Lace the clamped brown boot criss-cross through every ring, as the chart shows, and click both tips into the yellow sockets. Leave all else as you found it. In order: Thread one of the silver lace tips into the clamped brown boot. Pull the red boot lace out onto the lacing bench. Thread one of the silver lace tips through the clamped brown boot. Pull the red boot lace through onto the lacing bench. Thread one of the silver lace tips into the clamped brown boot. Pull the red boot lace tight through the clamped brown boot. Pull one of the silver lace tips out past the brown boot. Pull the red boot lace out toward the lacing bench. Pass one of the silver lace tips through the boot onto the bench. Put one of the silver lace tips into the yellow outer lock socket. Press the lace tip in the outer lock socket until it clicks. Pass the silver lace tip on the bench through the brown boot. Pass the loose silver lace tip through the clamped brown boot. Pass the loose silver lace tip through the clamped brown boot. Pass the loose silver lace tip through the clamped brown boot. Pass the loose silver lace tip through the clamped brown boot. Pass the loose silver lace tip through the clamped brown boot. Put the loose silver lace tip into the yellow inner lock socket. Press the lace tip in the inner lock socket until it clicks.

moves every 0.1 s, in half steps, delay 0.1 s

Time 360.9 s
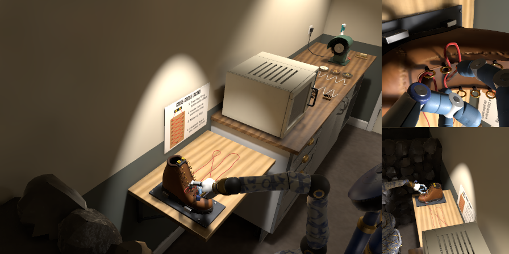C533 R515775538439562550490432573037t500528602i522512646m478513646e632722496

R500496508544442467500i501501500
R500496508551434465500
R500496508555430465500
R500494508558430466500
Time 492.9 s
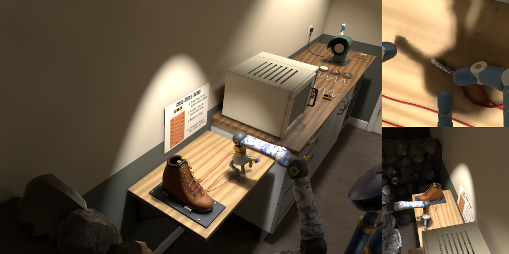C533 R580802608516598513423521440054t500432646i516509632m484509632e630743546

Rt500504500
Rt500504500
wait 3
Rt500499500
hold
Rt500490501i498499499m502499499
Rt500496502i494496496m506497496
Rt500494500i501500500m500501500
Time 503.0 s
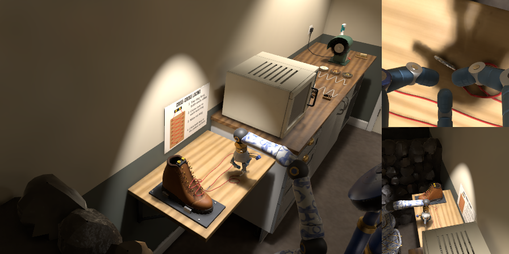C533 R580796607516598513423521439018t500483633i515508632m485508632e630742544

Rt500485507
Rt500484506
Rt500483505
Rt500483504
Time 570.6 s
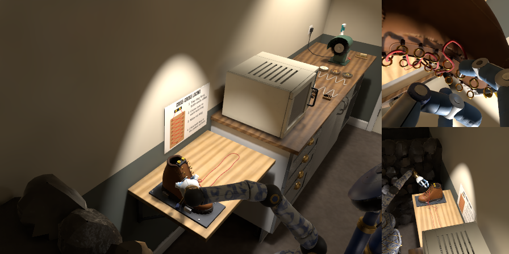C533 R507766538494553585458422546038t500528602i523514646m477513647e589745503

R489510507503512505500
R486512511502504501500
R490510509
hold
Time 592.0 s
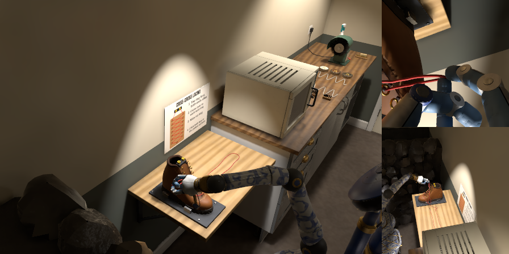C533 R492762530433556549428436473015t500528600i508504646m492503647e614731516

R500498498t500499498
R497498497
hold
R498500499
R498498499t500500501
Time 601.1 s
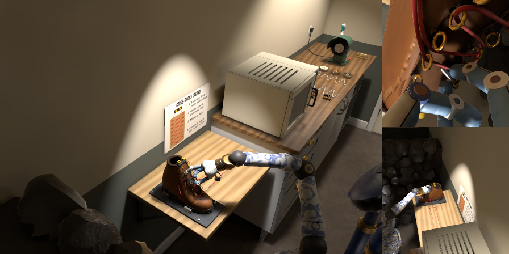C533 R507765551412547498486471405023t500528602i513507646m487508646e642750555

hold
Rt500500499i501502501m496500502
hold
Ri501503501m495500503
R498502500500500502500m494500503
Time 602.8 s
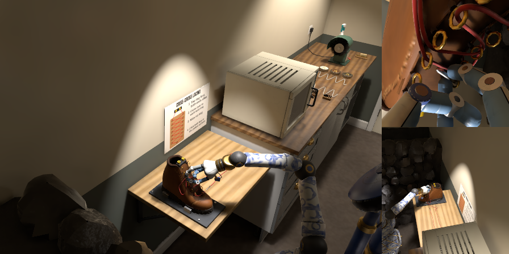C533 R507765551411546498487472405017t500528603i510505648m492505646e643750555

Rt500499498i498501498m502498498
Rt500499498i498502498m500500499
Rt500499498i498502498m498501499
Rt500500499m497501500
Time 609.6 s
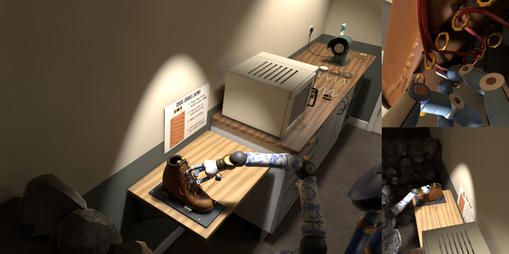C533 R507765552411546499487472405019t500527599i510506647m489506646e644750555

hold
R500500498t500500498
R497500497t500499498
R497500497t500499498
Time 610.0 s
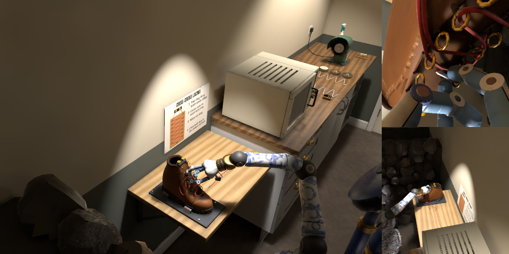C533 R507765552411546499487472405019t500528600i510506647m489506646e644750555

R497500497e497502503
R498500499e499502502
Rt500500501e498502500
hold
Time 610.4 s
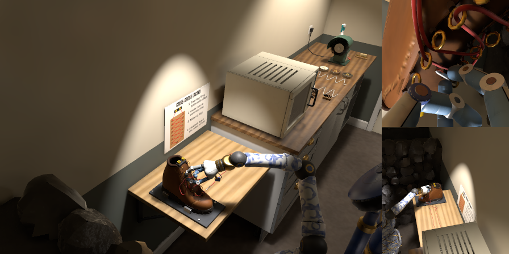C533 R507765551411546499487472405018t500527598i510506647m489506646e643750555

Rt500501502i501499500
Rt500501502m504498500
hold
Rt500499498
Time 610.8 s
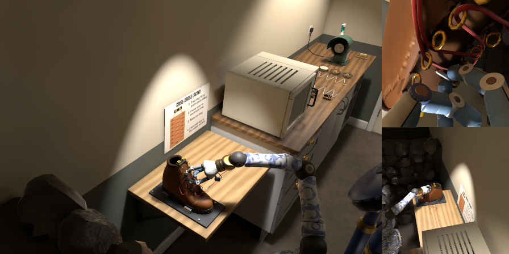C533 R507765551411546499487472405019t500528600i510506647m489506646e643751555

Rt500499498m505497500
Rt500499498i499501500m505497500
Ri498501500m506497500
Ri497501500m507497498
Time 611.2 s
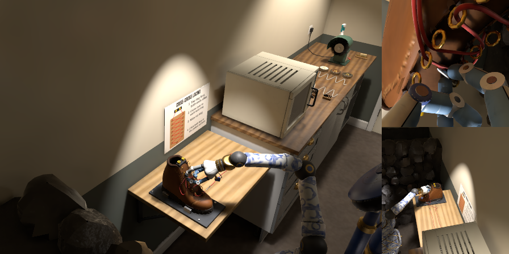C533 R507765551411546499487472405017t500527599i511506647m492505648e643750555

Rt500500501i496501499m507497496
Ri495500498m505498497
Rt500501502i495500497m501500498
Rt500501502i495499497m500501499
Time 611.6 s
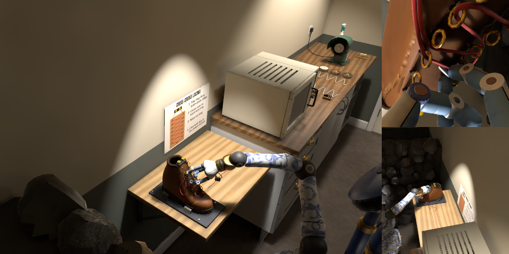C533 R507765551411545499487472405016t500527599i510507647m493504648e643750555

Ri495498497m498501499
Rt500499498m499501498
Rt500499498i497497498m501500498
Rt500499498i496496499m504498498
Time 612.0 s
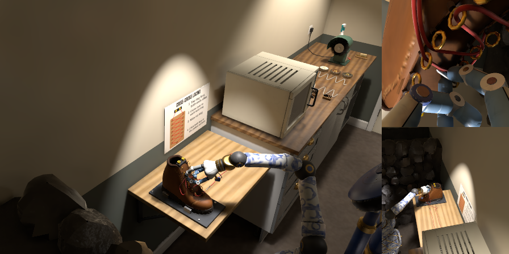C533 R507765551411546499487472405017t500528601i509506646m491505647e643751555

Ri496495500m507497498
Ri496495500m506498500
Ri496496500m506499500
Rt500501501i497498500m507500500
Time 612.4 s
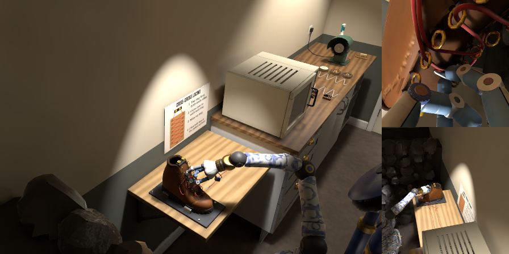C533 R507765551411546499487472405015t500527599i508504647m491504647e643750555

Rt500501502i497500499m509500498
hold
hold
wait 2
R498504500
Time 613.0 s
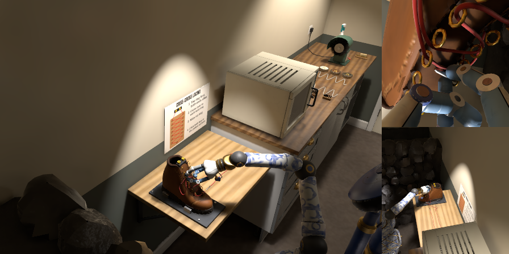C533 R507765551411545499487472405016t500528601i509504648m492504649e643750555

R500502500
hold
R501500498
R502500500
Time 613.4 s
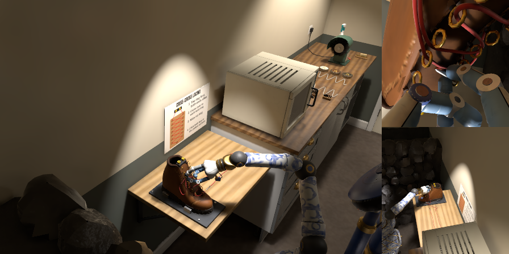C533 R507765551411546499487472405016t500528601i509505648m492504649e643750555

R502500501
R505498503
R505498503
R505498505
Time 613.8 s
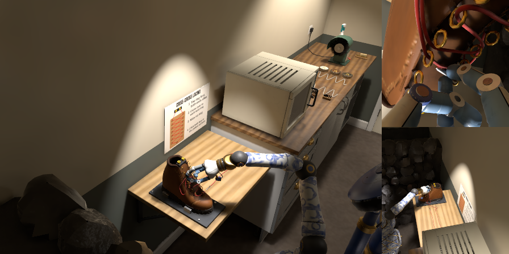C533 R508765551411546499487472405015t500528601i510505648m493504648e644750555

hold
R503500503
Rt500499498i499501498m496502500
Rt500499499i500503499m494502500
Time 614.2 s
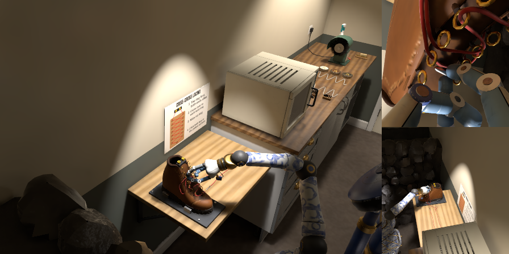C533 R509765552411546499487472405015t500528601i510504648m494504648e645751556

Ri500505499
Rt500500501i498503499m495502500
Ri499499499m502499498
Rt500501502m504498499
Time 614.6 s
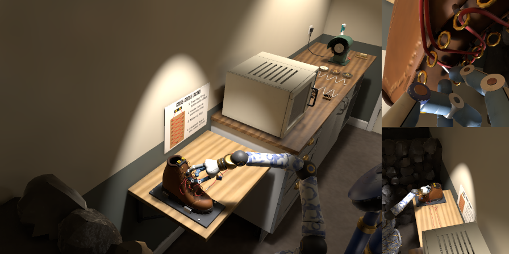C533 R509765552411546499487472405020t500527600i509508647m488506648e645751556

Ri500497500m505498499
Rt500500498
Rt500499498
Rt500499498
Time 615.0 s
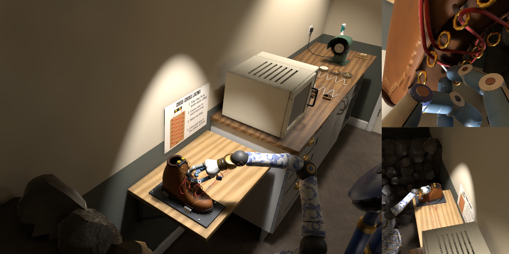C533 R509765552411546499487472405016t500528600i509505647m492504647e645751556

hold
hold
hold
Rt500500501i498499500
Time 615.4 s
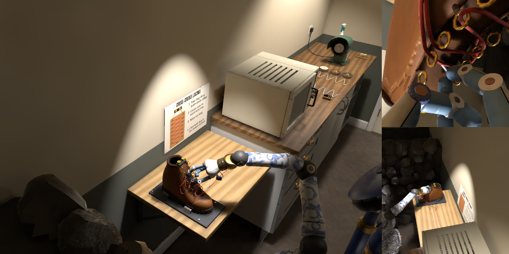C533 R509765552411546499487472405015t500527599i509505647m493504647e645751556

hold
Rt500501502
hold
Rt500500499
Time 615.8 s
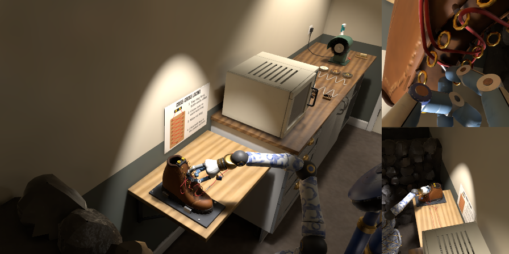C533 R509765552411546499487472405014t500528601i508505647m493504647e645751556

Rt500499498
Rt500499498
hold
hold
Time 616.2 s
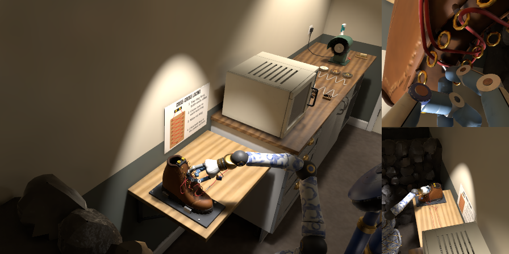C533 R509765552411546499487472405014t500527599i508505647m493504647e645751556

R502498500
R503496497t500501501
R503494497t500501502
R505494495
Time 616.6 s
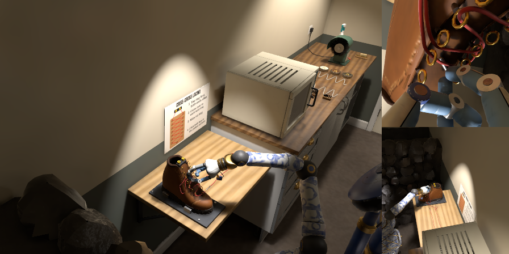C533 R509764552411546499487472405014t500528599i508505647m493504647e645751556

R508492490
R510488483t500499499
R510486481t500499498
R508488482
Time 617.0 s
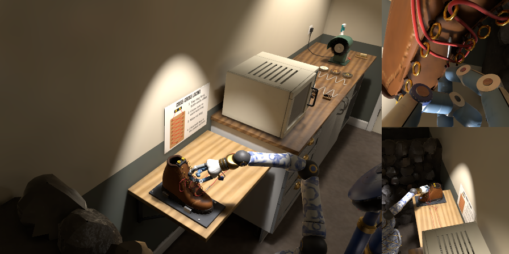C533 R511762549411546499487472405014t500528600i508505647m493504647e646749555

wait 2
R500500500
Rt500501501
Rt500501502
Ri505503500m495503500
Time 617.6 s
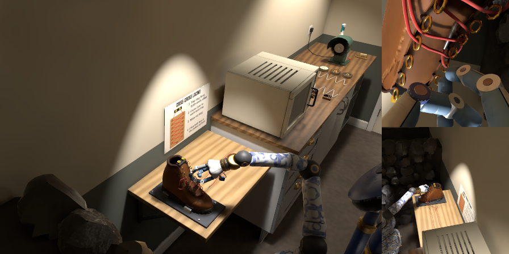C533 R511761548411546499487472405014t500527599i508505647m493504647e647748553

hold
Rt500499499i505503500m495503500
Rt500499498i505503500m495503500
hold
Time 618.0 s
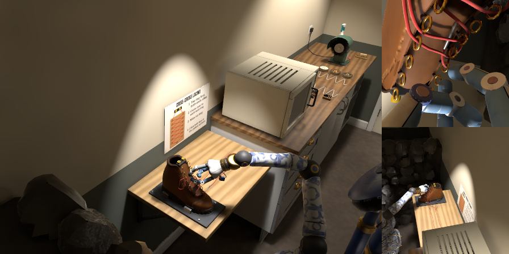C533 R511761548411546499487472405021t500528600i512507647m488507647e647748553

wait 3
Rt500501501
Rt500501502
Rt500501502
Rt500501502
Rt500500502
R500498500500502500500
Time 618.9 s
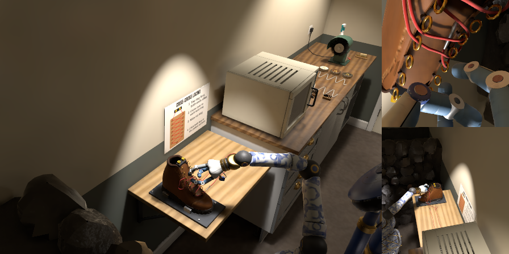C533 R511761548411546499487472405026t500528601i515509647m485509647e647748553

R500498498498506499500t500500501
R499498494497512495500
R498498490493524489500
R495500487489536486500
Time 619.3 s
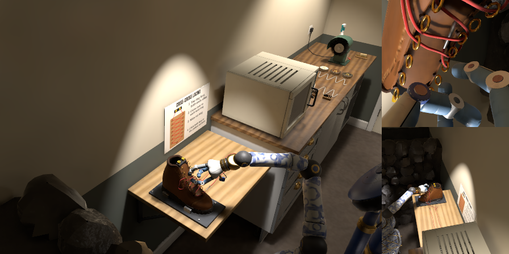C533 R511761547412547502483471406026t500528603i515509647m485509647e647745551

R492500483489546486500e470428404
R492500481489552488500
R492498481490554492500
R492498481493556496500
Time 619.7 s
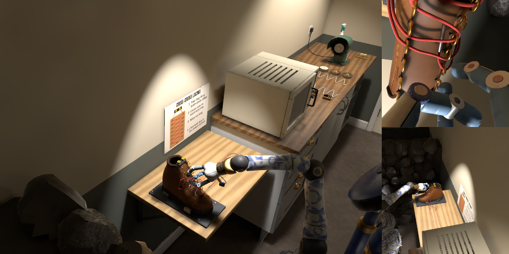C533 R510762545421556523453467418026t500529602i515509647m485509647e641731532

R492500481496558501500
R491500479497558505500
R490500482498558511500
R486506483497556513500
